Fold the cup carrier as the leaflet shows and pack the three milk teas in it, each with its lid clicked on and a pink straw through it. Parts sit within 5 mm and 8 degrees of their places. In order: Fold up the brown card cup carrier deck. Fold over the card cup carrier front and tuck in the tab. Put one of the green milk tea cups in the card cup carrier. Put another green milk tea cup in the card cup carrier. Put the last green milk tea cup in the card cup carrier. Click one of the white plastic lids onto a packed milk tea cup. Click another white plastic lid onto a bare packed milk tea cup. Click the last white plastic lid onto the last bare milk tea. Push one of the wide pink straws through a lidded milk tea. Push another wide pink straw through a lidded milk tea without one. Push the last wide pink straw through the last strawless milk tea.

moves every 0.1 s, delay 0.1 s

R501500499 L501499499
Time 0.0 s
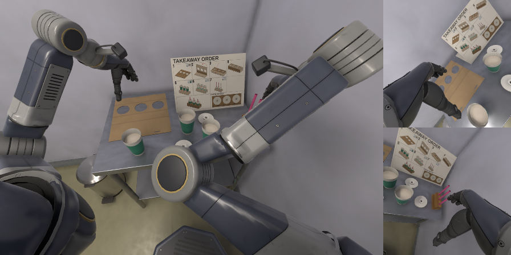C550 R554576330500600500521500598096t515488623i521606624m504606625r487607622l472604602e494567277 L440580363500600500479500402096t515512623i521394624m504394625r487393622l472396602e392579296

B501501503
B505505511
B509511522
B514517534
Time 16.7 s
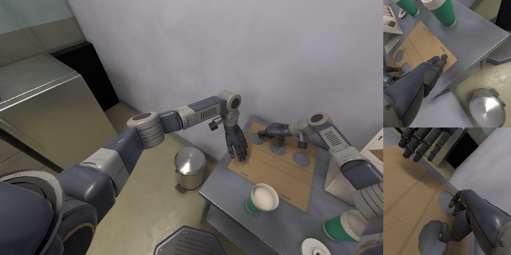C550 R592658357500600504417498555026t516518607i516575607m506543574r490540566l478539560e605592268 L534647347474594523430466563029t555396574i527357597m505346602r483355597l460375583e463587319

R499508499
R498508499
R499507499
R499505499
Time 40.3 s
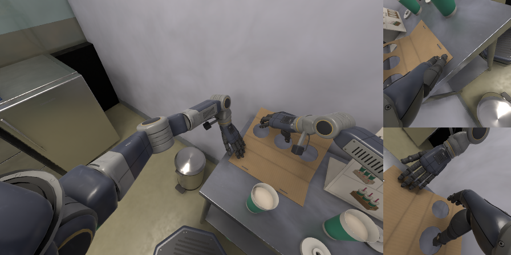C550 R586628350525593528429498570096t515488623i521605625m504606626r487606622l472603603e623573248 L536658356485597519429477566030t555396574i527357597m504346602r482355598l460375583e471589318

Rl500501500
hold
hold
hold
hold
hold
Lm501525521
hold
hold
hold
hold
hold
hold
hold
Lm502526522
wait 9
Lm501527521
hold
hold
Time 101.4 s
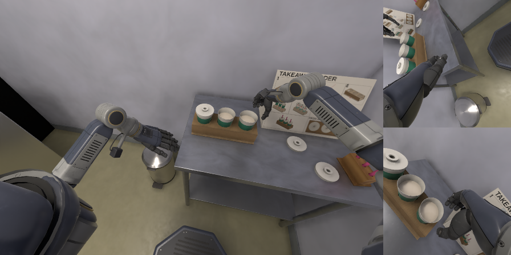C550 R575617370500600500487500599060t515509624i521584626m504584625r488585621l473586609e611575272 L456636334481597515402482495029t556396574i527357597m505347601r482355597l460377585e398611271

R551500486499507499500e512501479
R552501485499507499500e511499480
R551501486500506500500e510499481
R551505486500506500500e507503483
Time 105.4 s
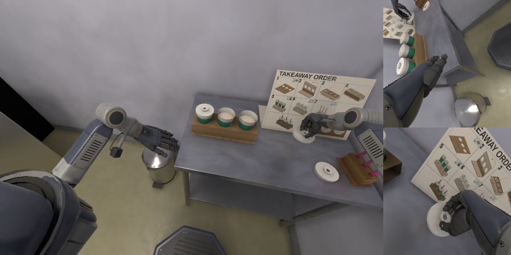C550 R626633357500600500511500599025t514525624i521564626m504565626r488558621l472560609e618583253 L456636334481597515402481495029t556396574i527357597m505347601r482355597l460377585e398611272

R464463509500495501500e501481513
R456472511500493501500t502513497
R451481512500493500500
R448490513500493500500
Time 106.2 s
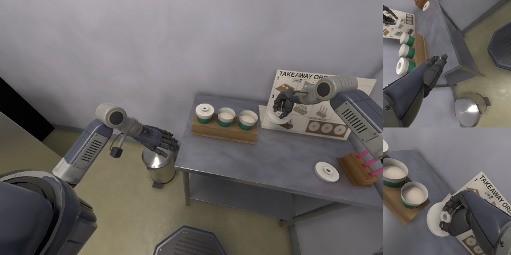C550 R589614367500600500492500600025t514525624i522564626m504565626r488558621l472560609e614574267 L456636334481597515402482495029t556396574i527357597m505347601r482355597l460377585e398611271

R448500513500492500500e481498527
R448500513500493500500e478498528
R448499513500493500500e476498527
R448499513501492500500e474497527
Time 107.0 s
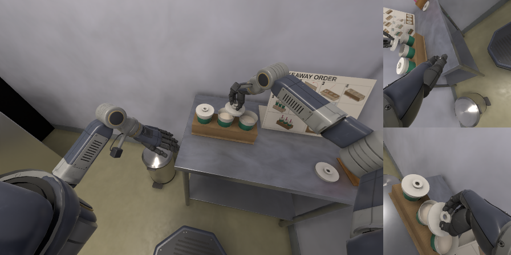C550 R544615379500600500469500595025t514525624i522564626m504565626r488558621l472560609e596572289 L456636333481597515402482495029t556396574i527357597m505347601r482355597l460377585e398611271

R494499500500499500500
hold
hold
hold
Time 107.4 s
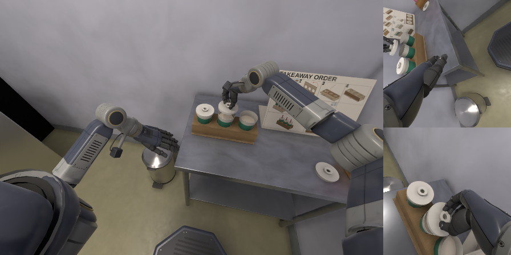C550 R539615380500600500467500594025t515525624i521565626m504565626r488558621l472560609e592571291 L456636333481597515402482495029t556396574i527357597m505347601r482355597l460377585e398611271

hold
R501500499
R502500499
hold
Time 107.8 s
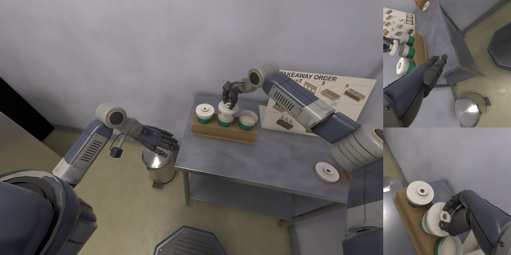C550 R539615380500600500467500594025t515525624i521565626m504565625r488558621l472560609e592571291 L456636333481597515402482495029t556396574i527357597m505347601r482355597l460377585e398611271

hold
Rt501513497
hold
R500505499
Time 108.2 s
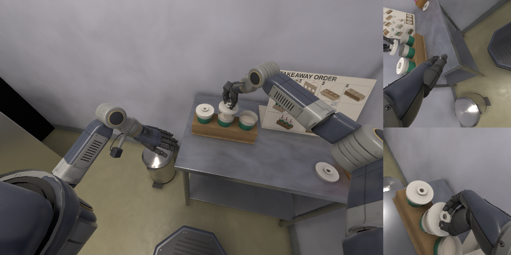C550 R540615380500600500467500594025t515525624i521565626m504565625r488558621l472560609e592571291 L456636333481597515402482495029t556396574i527357597m505347601r482355597l460377585e398611271

R499516499
R499522498
R500518499
R501514499
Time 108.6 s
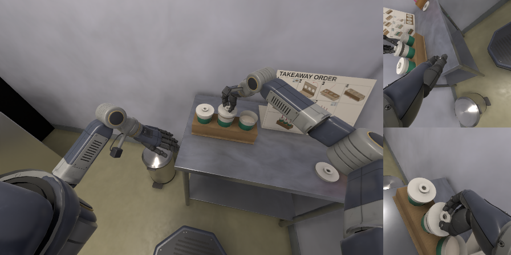C550 R539621380500600500467500594025t515525624i521565626m504565625r488558621l472560609e592574291 L456636333481597515402482495029t556396574i527357597m505347601r482355597l460377585e398611271

R500512498
R500512498
R501513498t500514497
R501515499t500516496i499491497m500495498
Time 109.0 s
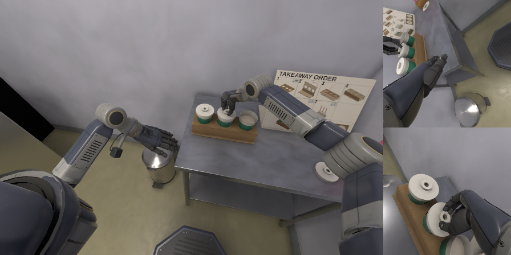C550 R539625381500600501467499594025t515525624i521564626m504565625r488558621l472560609e592577291 L456636334481597515402482495029t556396574i527357597m505347601r482355597l460377585e398611272

R501515499t501518495i499490497
Rt502519495i500489497
hold
hold
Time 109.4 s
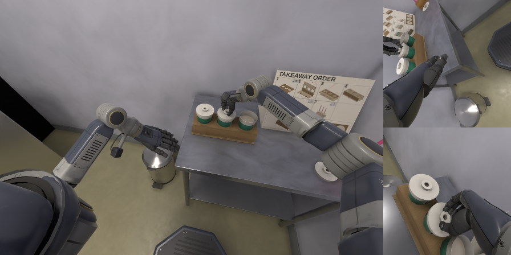C550 R539625382499600501467499594025t515524624i521564625m504564625r488558621l472560609e591578292 L456636334481597515402482495029t556396574i527357597m505347601r482355597l460377585e399611273

R501508498t500510498i499495498m500497499
R501501498t499500500i499500500m500500501e502497500
R501499499t500498500i499502500m500502500r500502500l500502500
R502496498t500497500i500503500m500503500r500503500l500503500
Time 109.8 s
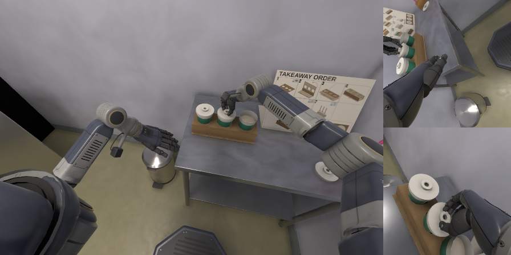C550 R539625381500600500467500594026t515524624i521564625m504565625r488558621l472560609e591577291 L456636334481597515402482495029t556396574i527357597m505347601r482355597l460377585e399611272

R503483496t500497500i500504500m500505500r500505500l500505500
R508472494501501500500t500493500i500509500m500509500r500512500l500512500
R523478485500504500500t500486500i500517500m500515500r500518501l499519501e520491487
R540491476500506500500t500489500m500514500r500521500l500516500e531499475
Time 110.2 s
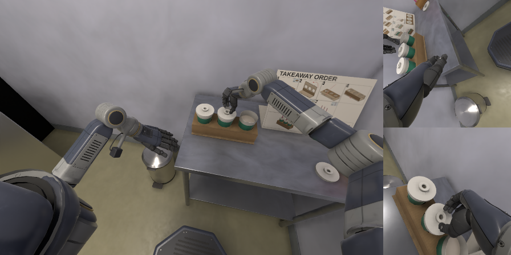C550 R541619379500600500467500594035t515520624i521569625m504570625r488563621l472566609e593574290 L456636333481597515402482495029t556396574i527357597m505347601r482355597l460377585e398611271

R548498472500507500500l501511499e533504469
R549500472500507500500l501507499e530505467
R548500472499506500500e527504466
R547500472499506500500r500501500e524505465
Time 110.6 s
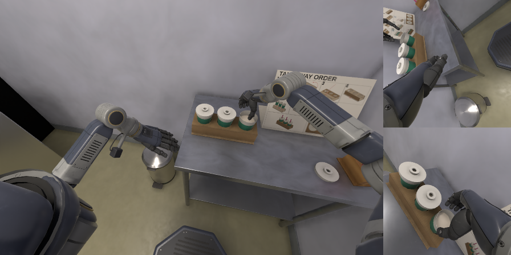C550 R560617369500600501477499597060t515509624i521584625m504583625r488584622l473584609e607575277 L456636333481597515402482495029t556396574i527357597m505347601r482355597l460377585e398611271

R547500472499507500500e522503464
R547500472500507500500t500501500e519502464
R547499472500507500500
R547499473500507500500
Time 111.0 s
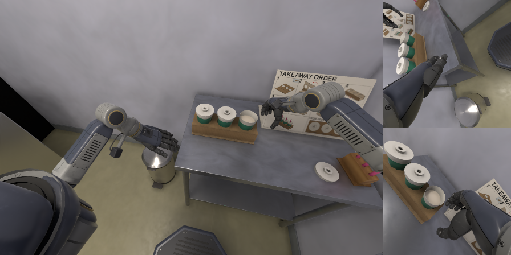C550 R581617357500600500487500599060t515509624i521584625m504584625r488585622l472587609e617576260 L456636334481597515402482495029t556396574i527357597m505347601r482355597l460377585e398611271

R547499473499507500500
R547500472499507500500e508502466
R547500472500507500500e507500466
R547500472500507500500e504502470
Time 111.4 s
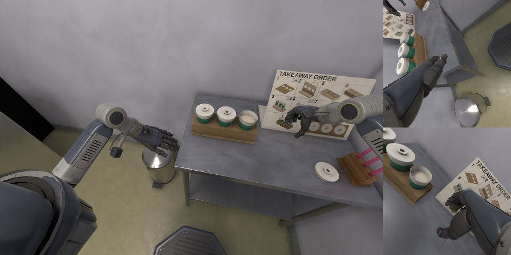C550 R601617345500600500498500600060t515509624i521584625m504584625r488585622l472587609e622579244 L456636334481597515402482495029t556396574i527357597m505347601r482355597l460377585e398611272

R547500472500507500500e502502471
R547500473500507500500e501501473
R546504473500506500500e499504476
R545511474499506500500e498505480
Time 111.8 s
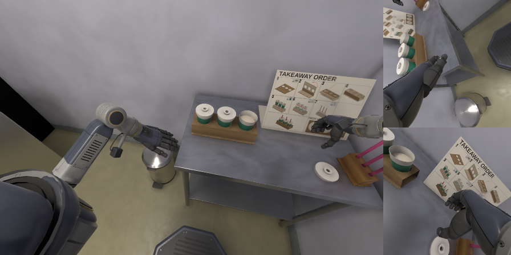C550 R622617334500600501509499600060t515509624i521584625m504584625r488585622l472587609e623579230 L456636334481597515402482495029t556396574i527357597m505347601r482355597l460377585e398611272

R541521476499506499500
R536531478500506499500
R527541484500504500500
R518546489500503500500e491521496
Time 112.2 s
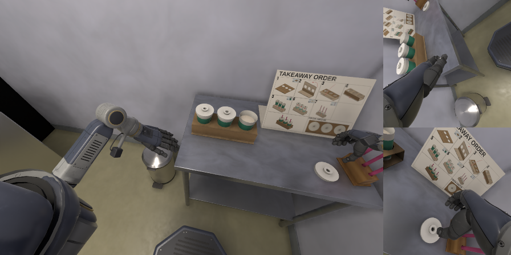C550 R641626323500600500517500598060t515509624i521584625m504584625r488585622l472587609e621584222 L456636334481597515402482495029t556396574i527357597m505347601r482355597l460377585e398611272

R509544494e492518499
R503536497e493515501
R499521499
R499506499
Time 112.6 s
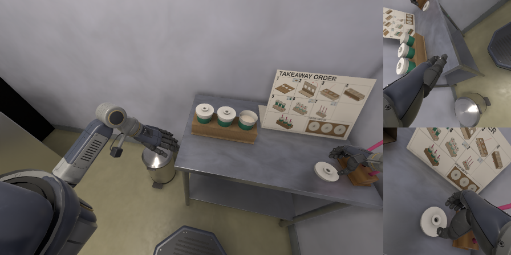C550 R646645320499600500520500598059t515509624i521584625m504584625r488585622l472587609e617592221 L456636334481597515402481495029t556396574i527357597m505347601r482355597l460377585e398611272

hold
hold
hold
hold
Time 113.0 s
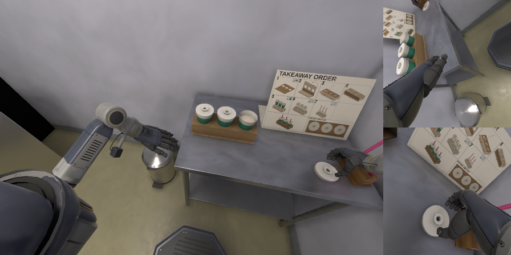C550 R646647320500600500520500598059t515509624i521584625m504584625r488585622l472587609e617593221 L456636334481597515402481495029t556396574i527357597m505347601r482355597l460377585e398611272

R499498500
R498498500
hold
hold
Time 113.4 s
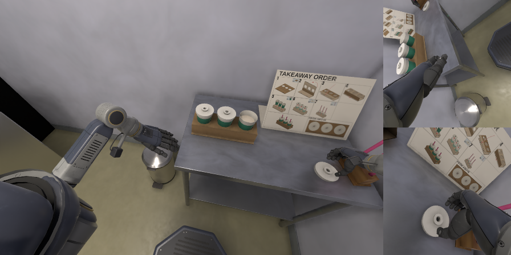C550 R646646320500600500520500598059t515509624i521584625m504584625r488585622l472587609e617593221 L456636334481597515402481495029t556396574i527357597m505347601r482355597l460377585e398611272

hold
R499509498t500508500i500492500m500492500r500492500l500492500
R498519498t500512500i500488500m500488500r500488500l500488500
R498521498t500512500i500488500m500488500r500488500l500489500
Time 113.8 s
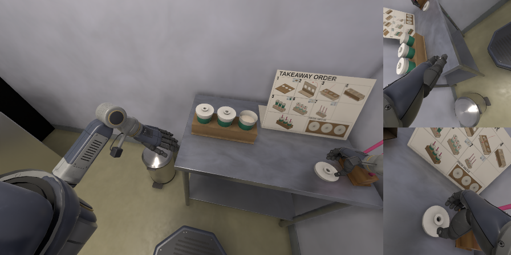C550 R646648320500600500520500598057t515510624i521583625m504583625r488584622l472585609e617594221 L456636334481597515402482495029t556396574i527357597m505347601r482355597l460377585e398611272

R499517499t500511500i500488500m500488500r500488500l500490500
R499509499t500510500i500488500m500488500r500488500l500489500
Rt500510500i500490500m500493500r500489500l500489500
Rt500511500i500494500m500494500r500495500l500495500
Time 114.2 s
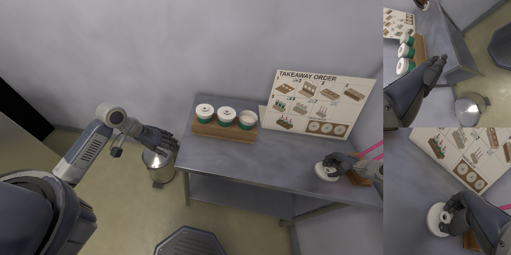C550 R645655320500600500520500598029t515523625i521567626m504567626r488568622l472570610e615597222 L456636334481597515402482495029t556396574i527357597m505347601r482355597l460377585e398611272

Rt501504499i500497499m501498499r500495500l500495500
Rt501510497i500494498m501496498
Rt502517494i500491496m501494497
Rt502518495
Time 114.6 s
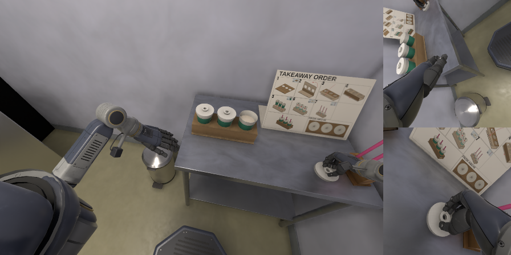C550 R645655320500600500520500598026t515524625i521565626m504565626r488560622l472562610e615597222 L456636334481597515402482495029t556396574i527357597m505347601r482355597l460377585e398611272

Rt502520495i499489497m500492498r500498500l500497500
hold
Rt502519495
hold
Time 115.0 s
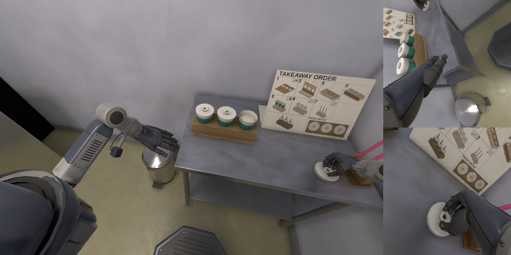C550 R645655320500600500520500598024t515525624i521564625m504564626r488558622l472559610e615597222 L456636334481597515402482495029t556396574i527357597m505347601r482355597l460377585e398611272

R500500499
R500490499
R499476499e506488497
R498461500e510481496
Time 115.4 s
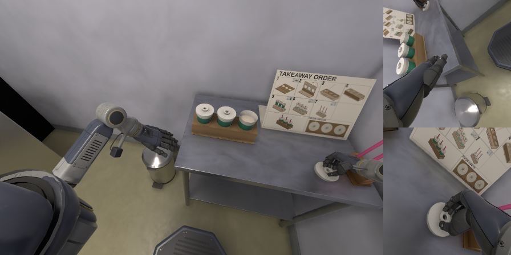C550 R645653320500600500520500598024t515525624i521564626m504564626r488557622l472559610e615597221 L456636334481597515402481495029t556396574i527357597m505347601r482355597l460377585e398611272

R496452501e511478498
R492449504500499500500e511477502
R487451508500498500500e510477506
R479456514500497500500e509480511
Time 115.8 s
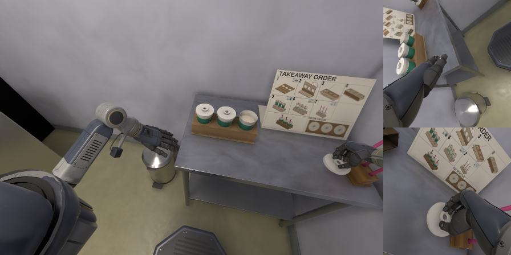C550 R644634321500600500520500598024t515525624i521564626m503564626r488557622l472559610e619588220 L456636334481597515402481495029t556396574i527357597m505347601r482355597l460377585e398611272

R472462518500497500500e508482515
R466471522500496500500e507484520
R462478525500495500500e505487525
R458487527500494501500e502492529
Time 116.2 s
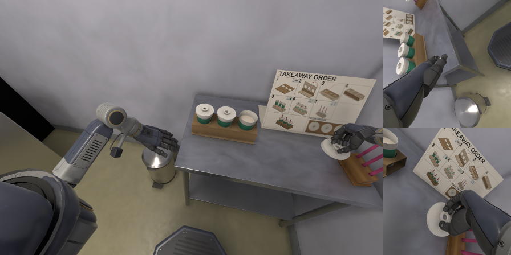C550 R632618329501600500515500599024t515525624i521564626m503564626r488557622l472559610e623580226 L456636334481597515402481495029t556396574i527357597m505347601r482355597l460377585e398611272

R458493528500494501500e500494530
R457497529500495500500e498497532
R457499528500495500500e496498534
R457499528501494500500e495496533
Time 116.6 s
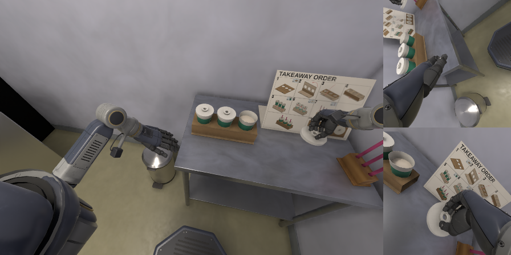C550 R614615341500600500506500600024t515525624i521564626m503564626r488557622l472559610e623577239 L456636334481597515402481495029t556396574i527357597m505347601r482355597l460377585e398611272

R458499528501494500500
R457499528500494500500
R457499528500495500500
R457499528501495500500e485495537
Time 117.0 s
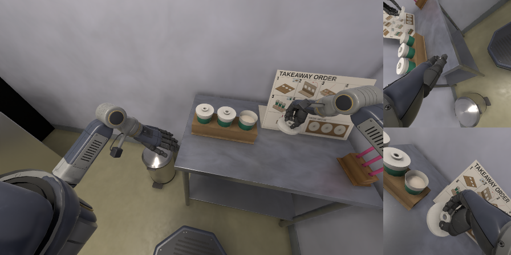C550 R595614354500600499497501600024t515525624i521564626m503564626r488557622l472559610e620576254 L456636334481597515402482495029t556396574i527357597m505347601r482355597l460377585e398611272

R458499528501495500500t500519495m501492497e483493537
R458499528501494500500e480494537
R459500527501494500500
R464499523501495500500
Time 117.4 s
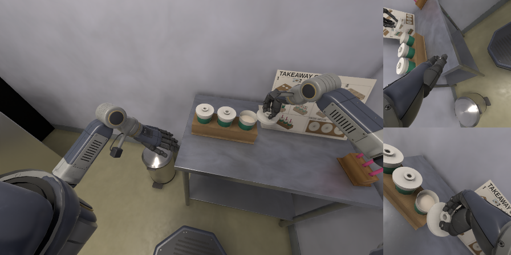C550 R577614367500600500489500599024t514525624i521564626m504564626r488557622l472559610e613573270 L456636334481597515402482495029t556396574i527357597m505347601r482355597l460377585e398611271

R472499518500497500500
R485499509
R496499502
R501499499501500500500
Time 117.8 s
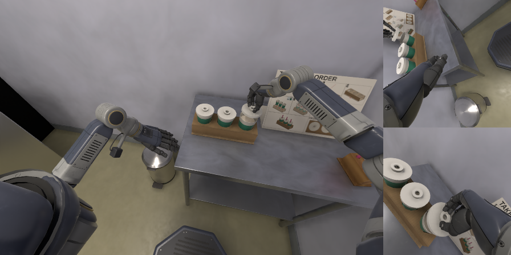C550 R565614375500600499484501599024t514525624i521564626m504564626r488557622l472559610e605572280 L456636333481597515402482495029t556396574i527357597m505347601r482355597l460377585e398611271

hold
R500501498
R500511498t502519495
R500521499
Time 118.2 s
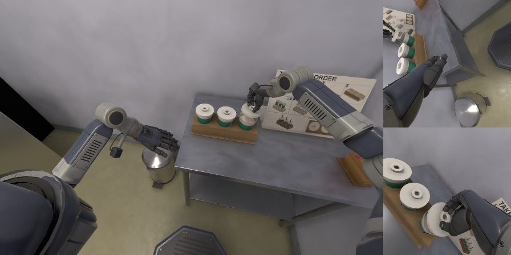C550 R565615375500600500484500599024t514525624i521564626m504564626r488557622l472559610e605573280 L456636334481597515402482495029t556396574i527357597m505347601r482355597l460377585e398611271

R500521499e498509499
R500516499e499505499
R501513499
R500512498
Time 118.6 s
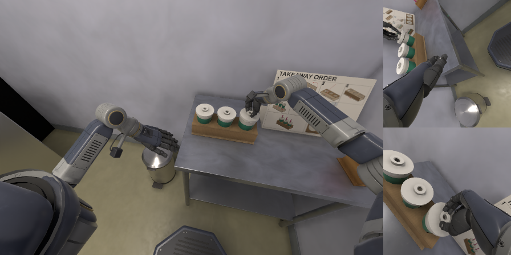C550 R565623375500600500484500599024t514525624i521564626m504564626r488557622l472559610e605576279 L456636333481597515402482495029t556396574i527357597m505347601r482355597l460377585e398611271

R500512499
R501515498
R501515499
hold
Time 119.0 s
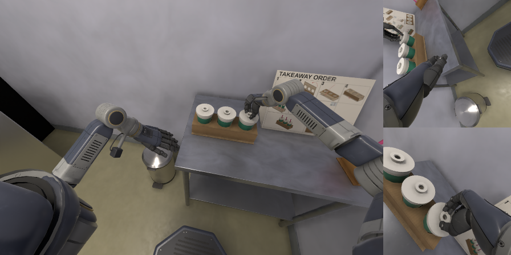C550 R565625376500600501484499599024t515525624i521564626m504564626r488557622l472559610e605578280 L456636334481597516402482495029t556396574i527357597m505347601r482355597l460377585e399611273

hold
hold
R501507498t501515497i500493498m500495499
R501501498t500505499i500497499m500498499
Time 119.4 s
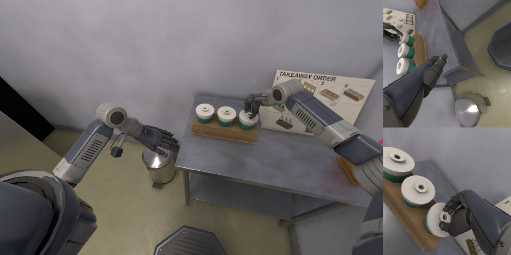C550 R565625377500600501484499599024t514525624i521563625m504564626r488557622l472559610e604578281 L456636334481597515402482495029t556396574i527357597m505347601r482355597l460377585e399611273

R501499498t500499500i500501500m500501500r500501500l500501500
R501495498t500498500i500502500m500502500r500503500l500503500
R501482497t500497500i500504500m500504500r500504500l500504500
R502467497t500496500i500504500m500504500r500505500l500505500e504481502
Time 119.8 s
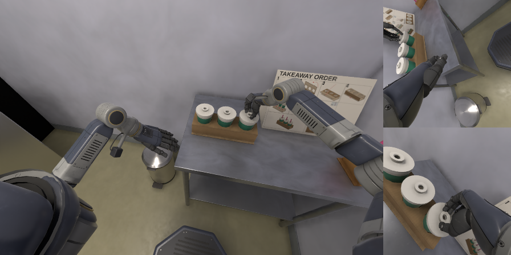C550 R565625375500600500484500599028t515522625i521565626m504565626r488558622l472560610e604577279 L456636334481597515402482495029t556396574i527357597m505347601r482355597l460377585e398611271

R509457495500501500500i500508500m500508500r500514500l500513500
R519455491500503500500t500498500r500513500l501510500
R532464486500506500500t501500500l501510500
R542478482500508500500e518490479
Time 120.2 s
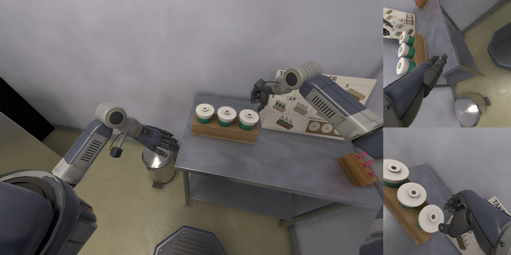C550 R569608374500600500486500599038t514519625i521572626m504572626r488570622l472571610e608569278 L456636333481597515402482495029t556396574i527357597m505347601r482355597l460377585e398611271

R548490480500509500500t500501500e519495474
R550496479500509500500t500501500e517499474
R551499479499509500500
R550500479499509500500
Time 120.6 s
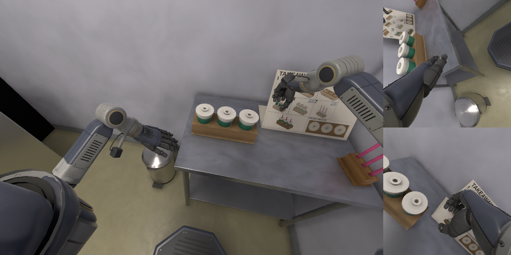C550 R589602366500600501499499600039t515520625i521573626m504574626r488574622l473575610e616567267 L456636334481597515402482495029t556396574i527357597m505347601r482355597l460377585e398611271

R550500479500509500500e511504475
R550500479500509500500e510501475
R550499479500509500500e508501477
R550499479500509500500e507499478
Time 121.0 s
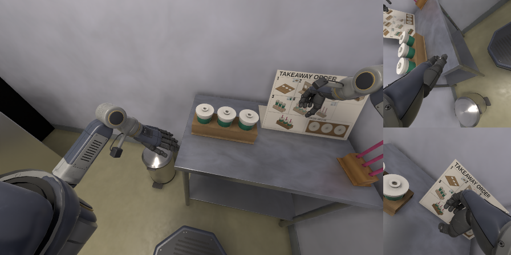C550 R611602357500600500513500599038t515520625i521573626m504574626r488574622l473575610e621568255 L456636334481597515402482495029t556396574i527357597m505347601r482355597l460377585e398611271

R550500479500509500500
R550499479500510499500
R550499479500510499500
R550500479500509500500e503497489
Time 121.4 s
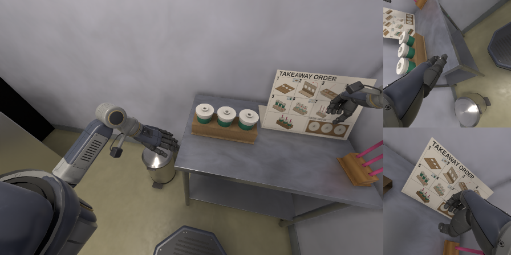C550 R634602348500600500527500596038t515520625i521573626m504574626r488574622l473575610e624569246 L456636334481597515402482495029t556396574i527357597m505347601r482355597l460377585e398611272

R549500479500509500500
R549499479500509499500
R549499479500509500500
R549499479500509500500e501494501
